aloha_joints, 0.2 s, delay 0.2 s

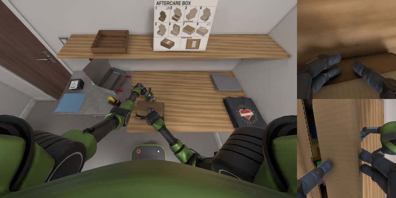R joints -40 -12 110 -1 -90 41, 428 -14 150, 73 4 -68, 68 -6 73, 45, tips 0 -32 146, 12 30 147, -12 30 147. L joints -14 31 41 53 -76 70, 593 -26 68, 5 -21 -98, -28 -94 19, 20, tips 0 19 145, 12 -18 146, -12 -18 147. Torso joints 777. Base. Head 0 60. Camera 99 0 966, 50 0 -87, 0 -100 0
[-0.252, 0.535, 0.719, 0.929, -1.320, 1.225, 0.16, 0.000, 0.019, 0.145, 0.012, -0.018, 0.146, -0.012, -0.018, 0.147, -0.697, -0.215, 1.921, -0.023, -1.565, 0.713, 0.36, 0.000, -0.032, 0.146, 0.012, 0.030, 0.147, -0.012, 0.030, 0.147, 0.777, 0.000, 0.000, 0.000, 0.001, 1.048]

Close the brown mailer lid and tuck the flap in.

[-0.252, 0.534, 0.719, 0.929, -1.320, 1.225, 0.16, 0.000, 0.019, 0.145, 0.012, -0.018, 0.146, -0.012, -0.019, 0.146, -0.714, -0.224, 1.906, -0.051, -1.523, 0.728, 0.35, 0.000, -0.032, 0.146, 0.012, 0.029, 0.147, -0.012, 0.030, 0.147, 0.777, 0.000, 0.000, 0.000, -0.001, 1.048]
